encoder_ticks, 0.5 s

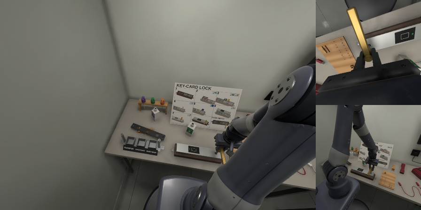R joints 24 28 117 0 35 -25, 344 -126 118, 0 0 -100, -2 100 0, 21. Torso joints 503. Base. Camera 19 167 768, 67 12 -73, 17 -98 0
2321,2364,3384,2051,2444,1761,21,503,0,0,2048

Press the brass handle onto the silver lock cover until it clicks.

2320,2369,3386,2050,2436,1763,0,503,0,0,2048
